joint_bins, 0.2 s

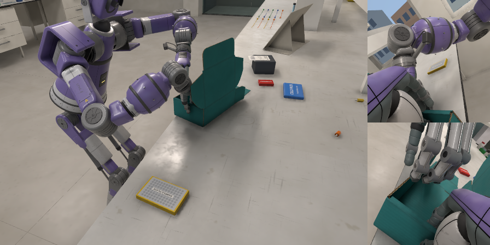R joints 81 35 -42 102 78 -83 -23, 507 -76 956, 0 0 -100, 29 96 0, 3, tips 16 38 123, 21 56 125, 5 56 124, -12 56 121. L joints 124 50 -96 124 87 -31 6, 441 -11 1027, 11 -30 -95, -32 89 -32, 40, tips 15 -19 124, 21 -74 126, 4 -75 126, -12 -75 122. Torso joints 412. Base. Camera 807 -912 1479, -31 78 -55, 94 35 -2

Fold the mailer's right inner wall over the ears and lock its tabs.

127 128 128 131 124 130 133 0 128 128 128 128 128 128 128 128 128 128 128 128 121 129 128 133 105 138 148 107 128 128 128 128 128 128 128 128 128 128 128 128 128 128 128 128
